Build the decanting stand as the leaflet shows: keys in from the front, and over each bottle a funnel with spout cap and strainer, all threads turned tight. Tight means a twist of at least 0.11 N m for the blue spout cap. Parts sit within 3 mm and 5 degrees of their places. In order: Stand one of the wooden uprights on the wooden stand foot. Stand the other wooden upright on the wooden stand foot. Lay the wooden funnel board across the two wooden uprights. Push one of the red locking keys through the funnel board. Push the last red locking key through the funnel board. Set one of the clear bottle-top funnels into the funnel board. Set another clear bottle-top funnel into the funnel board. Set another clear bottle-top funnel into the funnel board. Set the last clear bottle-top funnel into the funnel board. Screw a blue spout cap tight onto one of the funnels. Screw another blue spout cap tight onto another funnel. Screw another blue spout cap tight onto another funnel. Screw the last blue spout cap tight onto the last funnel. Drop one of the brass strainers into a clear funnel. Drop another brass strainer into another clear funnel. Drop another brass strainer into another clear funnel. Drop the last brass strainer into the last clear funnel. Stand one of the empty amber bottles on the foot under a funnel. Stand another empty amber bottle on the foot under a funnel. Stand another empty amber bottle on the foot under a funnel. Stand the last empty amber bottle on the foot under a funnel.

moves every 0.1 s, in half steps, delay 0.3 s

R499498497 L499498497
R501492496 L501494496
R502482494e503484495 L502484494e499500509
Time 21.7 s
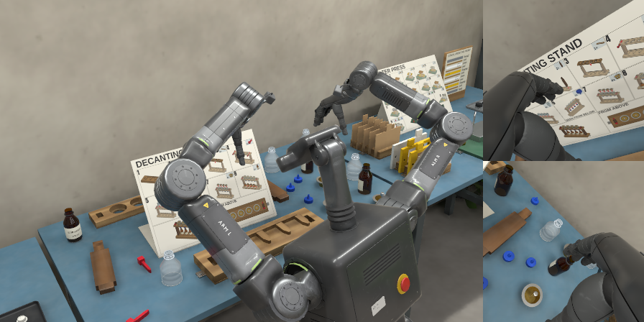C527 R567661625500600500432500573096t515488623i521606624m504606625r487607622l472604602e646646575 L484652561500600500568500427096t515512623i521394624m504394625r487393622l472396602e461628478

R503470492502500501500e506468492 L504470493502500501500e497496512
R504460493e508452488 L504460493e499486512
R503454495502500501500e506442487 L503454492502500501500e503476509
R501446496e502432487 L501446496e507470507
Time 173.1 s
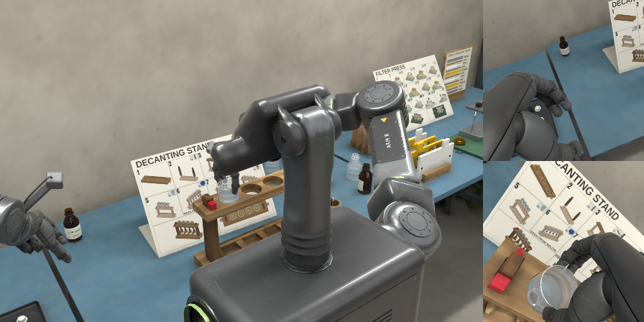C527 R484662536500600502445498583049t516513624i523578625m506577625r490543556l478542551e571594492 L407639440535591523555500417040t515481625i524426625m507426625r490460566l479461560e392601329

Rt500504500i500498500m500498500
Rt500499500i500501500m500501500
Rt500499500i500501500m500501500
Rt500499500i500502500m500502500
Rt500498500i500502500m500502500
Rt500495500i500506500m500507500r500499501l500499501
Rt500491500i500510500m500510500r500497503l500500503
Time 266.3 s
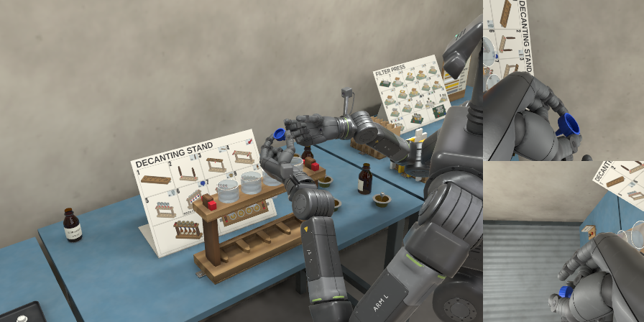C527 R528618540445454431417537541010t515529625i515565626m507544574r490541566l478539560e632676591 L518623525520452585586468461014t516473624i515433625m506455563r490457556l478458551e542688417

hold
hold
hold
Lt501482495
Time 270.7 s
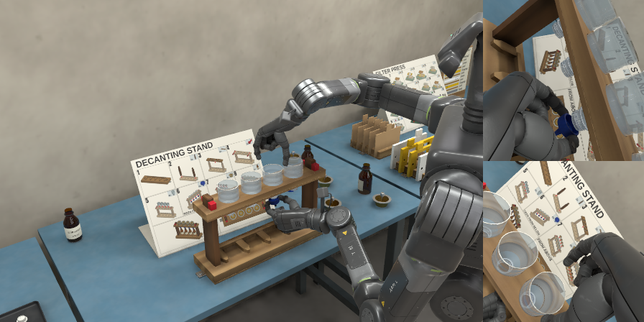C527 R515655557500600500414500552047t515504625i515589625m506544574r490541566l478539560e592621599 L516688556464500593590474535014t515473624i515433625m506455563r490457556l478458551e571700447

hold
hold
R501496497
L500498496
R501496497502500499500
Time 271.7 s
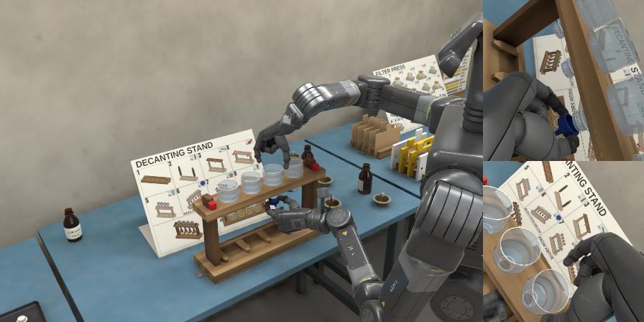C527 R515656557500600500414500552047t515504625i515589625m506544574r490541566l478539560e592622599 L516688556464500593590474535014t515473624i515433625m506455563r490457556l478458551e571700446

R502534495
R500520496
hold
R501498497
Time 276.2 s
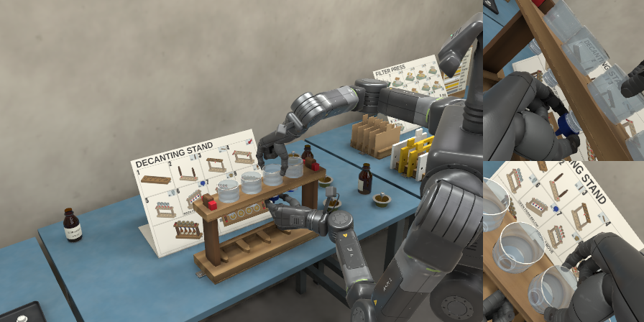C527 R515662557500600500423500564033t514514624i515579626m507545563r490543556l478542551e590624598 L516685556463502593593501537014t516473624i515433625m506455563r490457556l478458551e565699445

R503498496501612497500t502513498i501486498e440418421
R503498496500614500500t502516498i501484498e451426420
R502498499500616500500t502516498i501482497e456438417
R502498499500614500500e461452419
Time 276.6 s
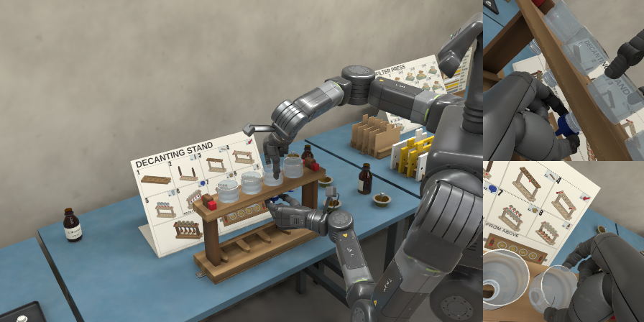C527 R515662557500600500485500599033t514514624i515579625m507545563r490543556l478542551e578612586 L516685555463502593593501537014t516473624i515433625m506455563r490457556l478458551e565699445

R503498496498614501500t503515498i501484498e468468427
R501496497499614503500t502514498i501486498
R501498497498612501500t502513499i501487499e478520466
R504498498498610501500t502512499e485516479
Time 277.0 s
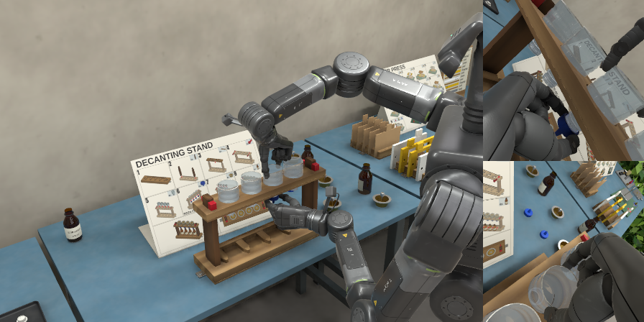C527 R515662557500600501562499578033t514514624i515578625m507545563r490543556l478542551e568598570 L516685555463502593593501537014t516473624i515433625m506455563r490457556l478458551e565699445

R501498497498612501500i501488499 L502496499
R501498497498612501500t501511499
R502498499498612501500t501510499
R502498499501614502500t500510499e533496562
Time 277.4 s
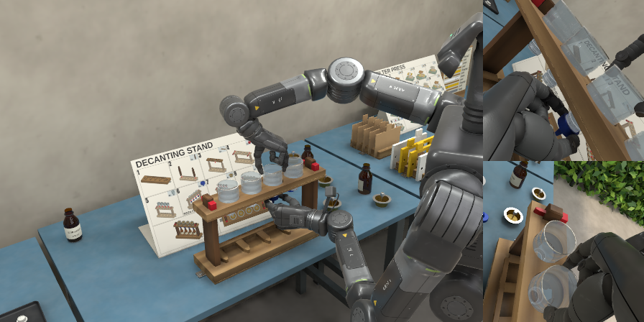C527 R515662556500600501600500510033t515514624i514579626m507545563r490543556l478542551e564600561 L516685555463502593593501537014t516473624i515433625m506455563r490457556l478458551e565699445

R502498499501614502500t500511499
R502498499501614502500t501512498i502486498
R502498499498614501500e575464583
R502498499498612501500
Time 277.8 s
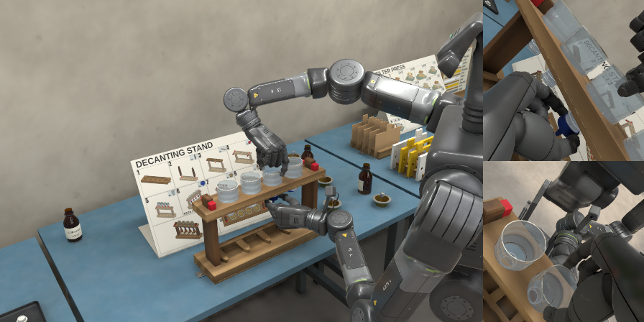C527 R515662556500600501577500436033t515514624i515579626m507545563r490543556l478542551e567603569 L516685556463502593593501537014t516473624i515433625m506455563r490457556l478458551e565699445

R502498499501614502500t501514499i501486498e591466575
R502498499501612502500t501515499i501485498 Le493500499
R501498497499590503500e573482548
R501496497499544503500i501486498 L501496497
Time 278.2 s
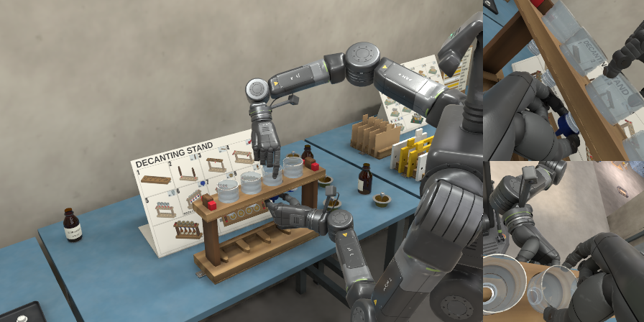C527 R515662556501600500507500400033t515514624i515578625m507545563r490543556l478542551e581596585 L516684556463502593593501537014t516473624i515433625m506455563r490457556l478458551e565698445

Rt502513498i501487498
R500498496501500502500
Rt502512498i501488498
hold
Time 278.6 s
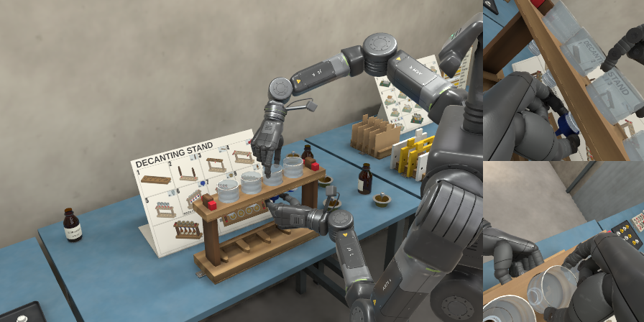C527 R515661557501600499457500410033t514514625i515578625m507545563r490543556l478542551e594592594 L516684556463502593593501537014t516473624i515433625m506455563r490457556l478458551e564698445

Rt501514498i501487498
Rt501516498i501486498
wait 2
Rt501508499i501493499 Lt500482495i503519493
Rt501500500i501500500
Rt500499500i500501500
Rt500499500i500501500
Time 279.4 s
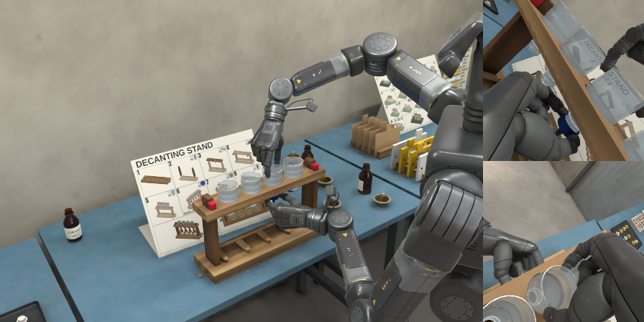C527 R515662556500600500458500409033t515513624i515578625m507545563r490543556l478542551e594592594 L516684556463502593593501537014t516473624i515433625m506455563r490457556l478458551e565698445

Rt500498500i499502500
Rt500498500i500502500
Rt500494500i499507500m500499504r500499502l501498502
Rt500495500i500506500m500500506r500498506l501498503
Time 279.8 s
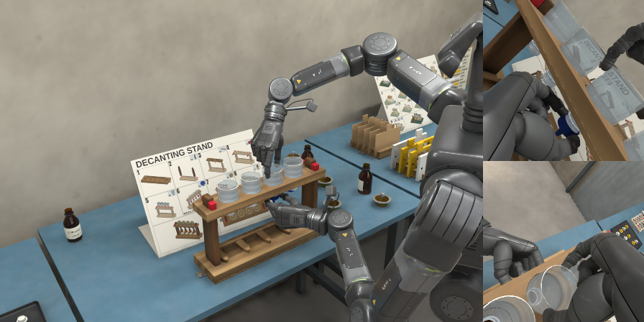C527 R515662556500600500458500409037t515511624i516580625m507545563r490543556l478542551e594592594 L516684556463502593593501537014t516473624i516434625m506455563r490457556l478458551e565698445

Rt500498500m500500506r500499505l500498506
Rm500500506r500499503
R501488497m500499505r500500502
R501470497r500500502l501500502
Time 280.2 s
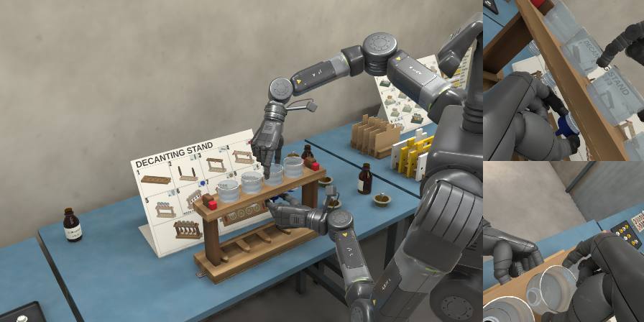C527 R515662556500600500458500409044t515506624i515586625m507544567r490542559l479540553e594592594 L516684556463502593593501537014t516474624i516434625m506455563r490457556l478458551e565698445

R501464497502476499500
R503478496502434499500m500500501r500500502l501500502
R500496496502402499500 L501498497
R498500496500390500500r500500502l500500501
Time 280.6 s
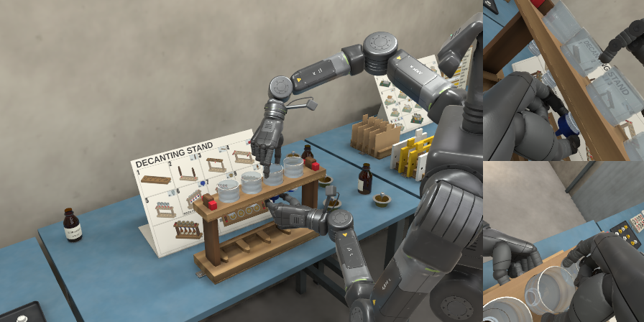C527 R515659556500600500458500409044t515506624i515587625m507544573r490541563l478539558e595591594 L516684556463502593593501537014t516474624i516434625m506455563r490457556l478458551e565698445

R498500496500388500500r500499501
R503498496501386497500
R504498496501394497500r500499501
R502498495502408499500
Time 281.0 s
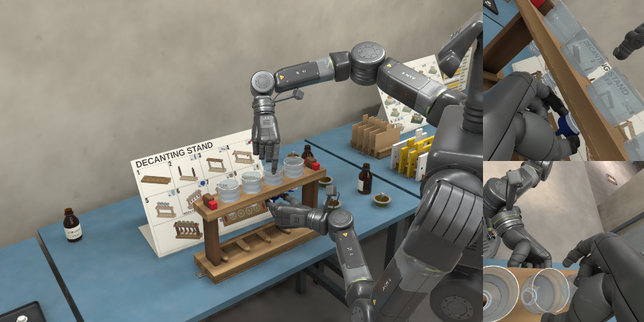C527 R515657557499600500515500401044t515506624i515587625m507544574r490541565l479539560e582598587 L516684556463502593593501537014t516474624i516434625m506455563r490457556l478458551e565698445

R503498496502418499500e460492429
R503498496502416499500e469464420
R502496499502414499500e479456423
R502496499500408500500
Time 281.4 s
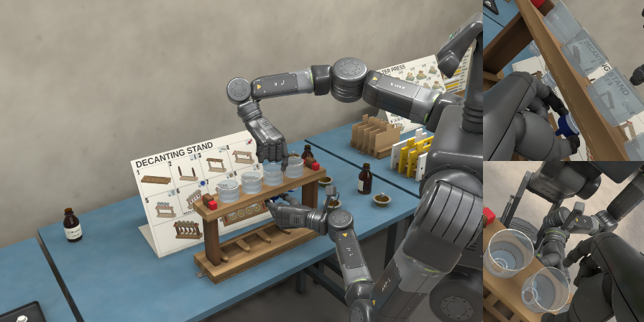C527 R515657556500600499578500437044t515506624i515587625m507544574r491540566l479539560e568604572 L516684555463502593593501537014t516474624i516434625m506455563r490457556l478458551e565698445

R502500499500400500500e500482487 L502498499
R502498499500392500500e509486513
R500498500501388502500
R502496499501388502500
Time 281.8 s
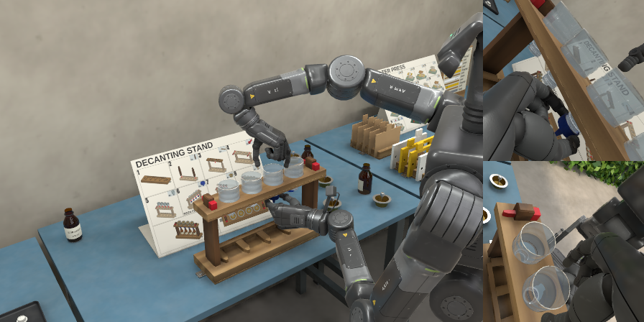C527 R515657556500600500600500493044t515506624i515587625m507544574r491540566l479539560e564596558 L516684555463502593593501537014t515474624i516434625m506455563r490457556l478458551e565698445

R502496499502388499500
R503500496502398499500
R505518497500436500500 Lt502481495i502518495
R506532499
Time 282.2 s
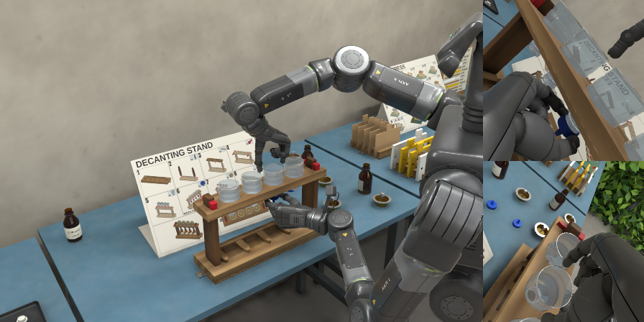C527 R515657556500600500576500565044t515506624i515587625m507544574r491540566l479539560e567590561 L516684556463502593593501537014t515474624i516434625m506455563r490457556l478458551e565698445

R504526500497498499500
hold
R503498496
hold
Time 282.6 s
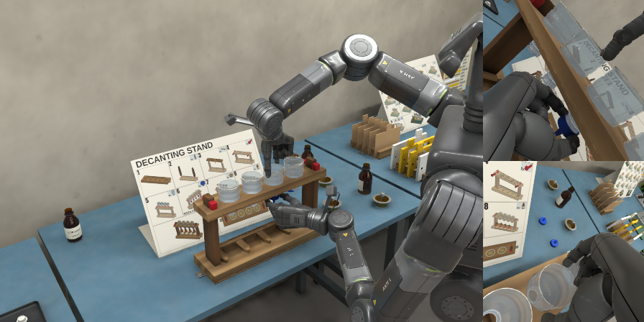C527 R515660556500600500536500593044t515506624i515587625m507544574r491540566l479539560e572586566 L516684555463502593593501537014t516473624i515433625m506455563r490457556l478458551e565698445

hold
hold
hold
R503498501
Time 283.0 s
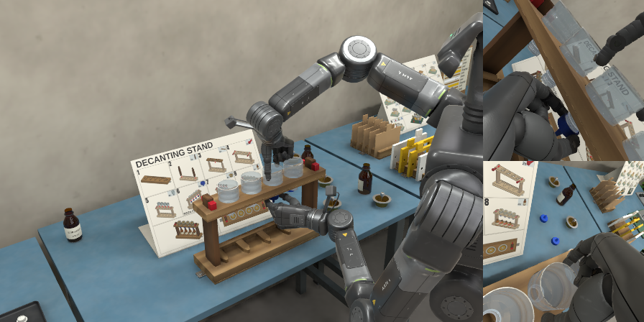C527 R515662556500600499536501593044t515506624i515587625m507544574r491540566l479539560e571587566 L516684556463502593593501537014t516473624i515433625m506455563r490457556l478458551e565698445

hold
hold
hold
Rt500504500i500496500
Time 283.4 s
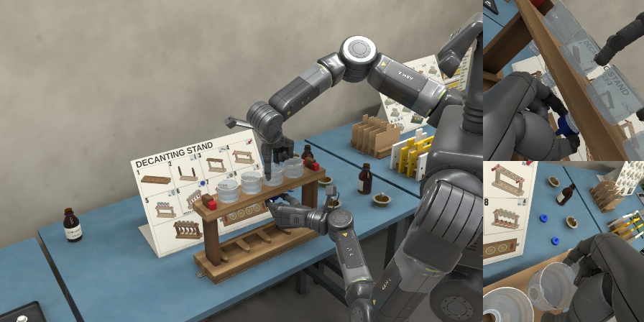C527 R515662556500600499536501593044t515506624i515587625m507544574r491540566l479539560e571587567 L516684556463502593593501537014t516473624i515433625m506455563r490457556l478458551e565698445

Rt500505500i500494500
Rt500505500
Rt500505500i500495500
Ri500495500
Rt500499500i500499500
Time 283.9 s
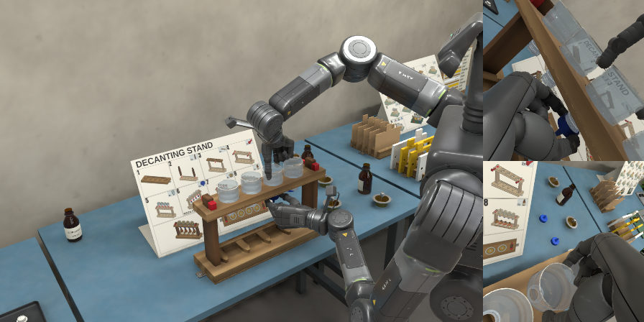C527 R516662556500600499536501593038t515510624i515583625m507544574r491540566l479539560e572587567 L516684556463502593593501537014t516473624i515433625m506455563r490457556l478458551e565698445

Rt501507500i501492500m500500499r500500499l500500499
Rt501516498i501485498m500500497r500500497l500500497
R501498497502504499500t501521497i501480497l501500497
R501498497502522499500m500500497r500500497
R501498497500548500500t501521497i502478496m500500497r500500497l501501497
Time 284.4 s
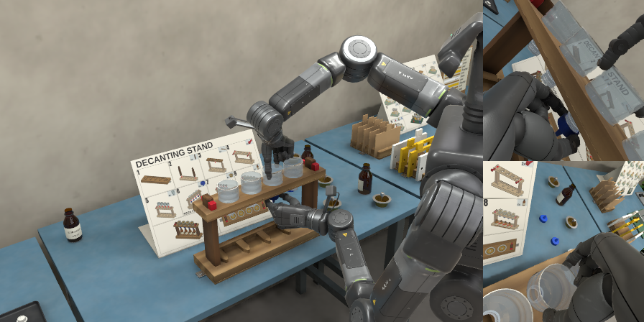C527 R516662556500600499536501593035t515512624i515580625m507544574r491540566l479539559e572587567 L516684556463502593593501537014t516473624i515433625m506455563r490457556l478458551e565698445

R504498498500576500500m500500497
R504498498500596500500m500500497r500500497l500500498
R502498499500604500500m500500497r499500497l500500498
R501498497500608500500
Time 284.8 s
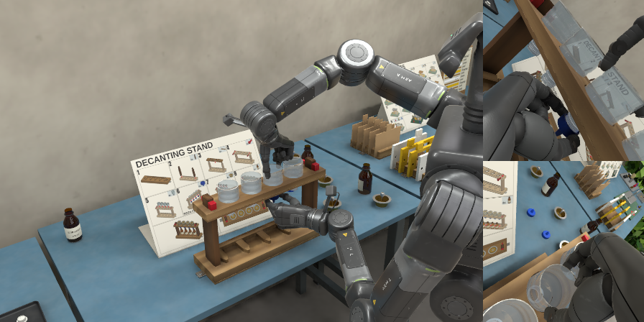C527 R516662556500600499557500583032t514514624i515578625m507544569r491540562l479540555e570589565 L516684555463502593593501537014t516473624i515433625m506455563r490457556l478458551e565698445

R504498498500608500500i502480496m500500497r500501498l500501498e488536499
R504498498500606500500
R504498498500604500500
R504498498499606498500m500501498r499501499l500501499 L502496499t500481494
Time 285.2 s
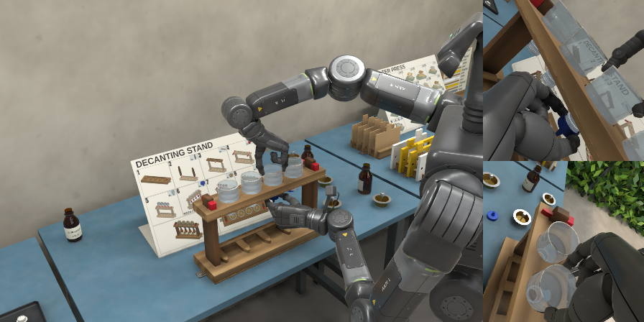C527 R515662556500600499598500522032t514514624i515578625m507544566r490540559l479540553e565598562 L516684556463502593593501537014t516473624i515433625m506455563r490457556l478458551e565698445

R504498498499608498500e533496557
R504498498499610498500
R504498498500608500500t504521497r500501499e561490586
R503498496500608500500
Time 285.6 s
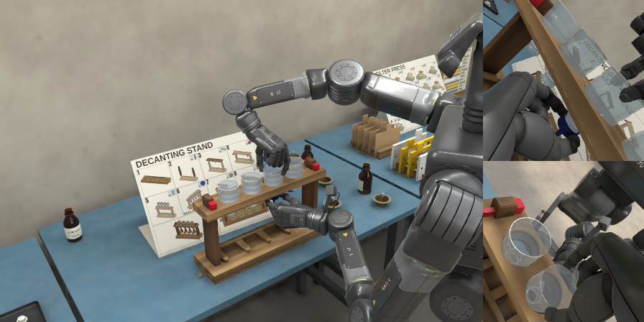C527 R515662556500600500587500450032t514514624i515577625m507545563r490541557l479541552e566603567 L516684555463502593593501537014t516473624i515434625m506455563r490457556l478458551e565698445

R503496496498608501500
R502498495498602501500
R502498495498578501500
R502498495498556501500
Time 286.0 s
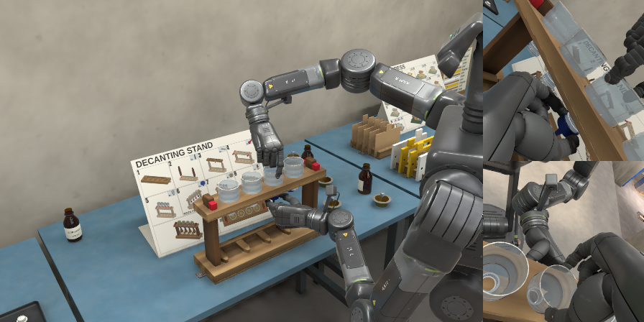C527 R515662556501600501527501404032t514514624i515577625m507545563r490542556l478542551e577600582 L516684555463502593593501537014t515473624i515433625m506455563r490457556l478458551e565699445

R501498493498544501500
R501498493499538503500
R502498495499524503500 Lt502483495i503520493
hold
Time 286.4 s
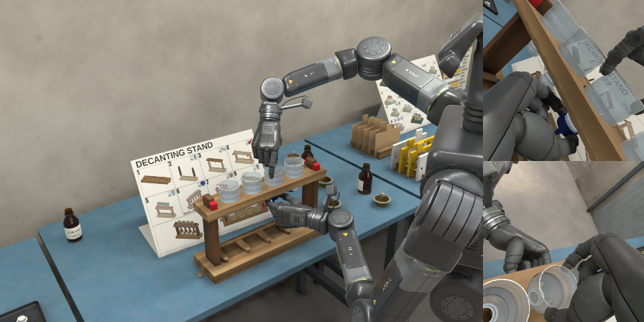C527 R515662556501600500476500403032t513514624i515577625m507545563r490542556l478542551e590594592 L516684556463502593593501537013t515472624i515433626m506455563r490457556l478458551e565698445

Rt507521497r500501499
hold
R500498496501500502500
R502498495501510502500
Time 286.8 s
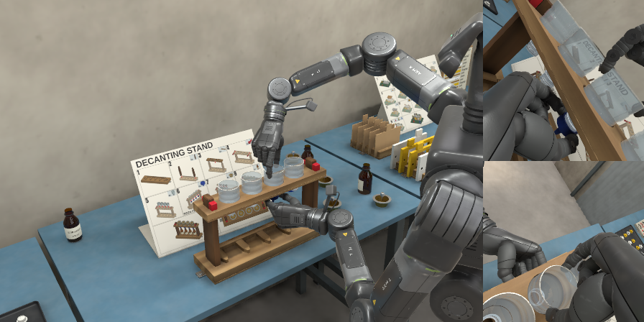C527 R515662556501600500462500408032t512514624i515577625m507545563r490542556l478542551e593592593 L516684556463502593593501537013t515472624i515432625m506455563r490457556l478458551e565698445

R502498495499522503500
R502498495499528503500e521492510
R502498495498526501500e519498511
R502496495500516500500
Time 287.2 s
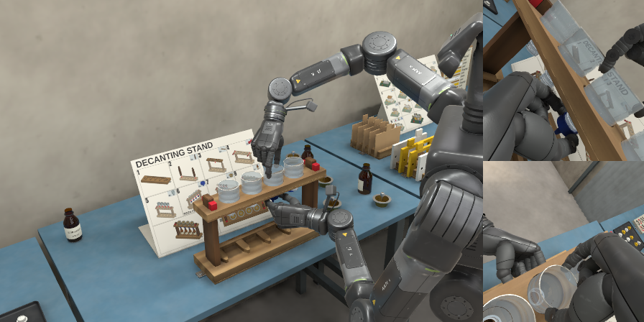C527 R515662556501600500457500410032t513514624i515577625m507545563r490543556l478542551e594591593 L516684556463502593593501537013t515472624i516432625m506455563r490457556l478458551e565698445

Lt503485496
Rt507522496i501481496
R500498496499500503500
hold
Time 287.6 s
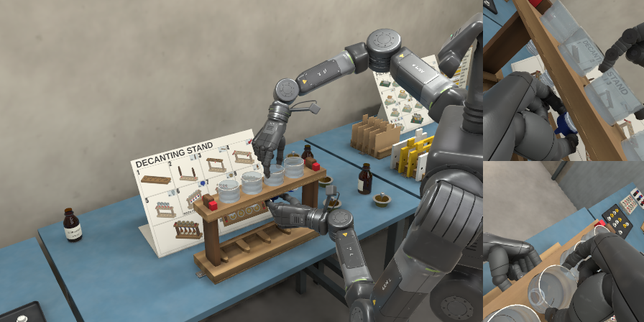C527 R516662556501600500444500417032t513514624i516577625m507545563r490543556l478542551e597590595 L516684556464502593593501536013t515471623i516432625m506455563r490457556l478458551e565698445

hold
Rt505515498i501487498
Rt501504500i500496500
Rt500499500i500501500
Ri500501500
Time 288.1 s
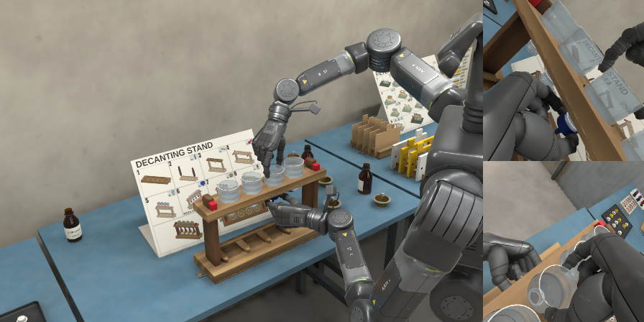C527 R515662556501600500445500417032t514514624i515577625m507545563r490543556l478542551e597590595 L516684556464502593593501536013t515471623i516432625m506455563r490457556l478458551e564698445

Rt501499500i500502500
Rt501499500i500502500
Rt501498500i500502500
Rt501498500i500502500 Lt501483495
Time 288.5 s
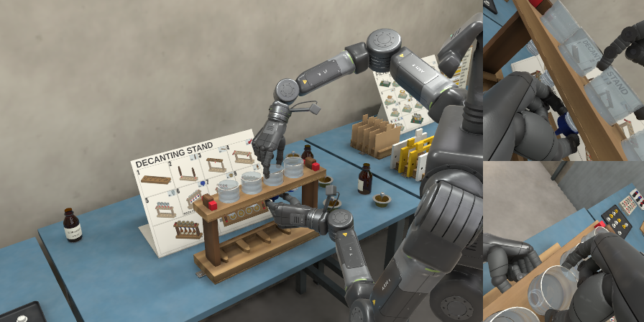C527 R515662556500600500445500417036t512511624i515580626m507545563r490543556l478542551e597590595 L516684556463502593593501536013t516472624i516433625m506455563r490457556l478458551e565698445

R501494497i500501500
R501482497t501500500m500499504r500500503l500499501
R501468497t501501500m500499506r500499504l500498505
R501458497m500500506r500498507l500499504
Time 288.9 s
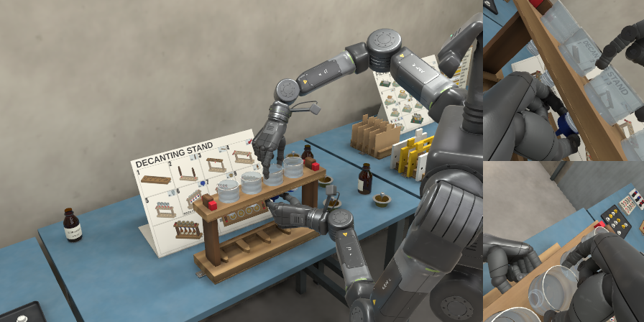C527 R515662556500600499444499417039t513510624i515582626m507545563r490543556l478542551e597590595 L516684556463502593593501537014t517473624i515433625m506455563r490457556l478458551e565698445

R501456497m500500506l500499503
R501470497m500500505r500500503l500500502
Rm500499504r500500502
Rr500500502l501500502
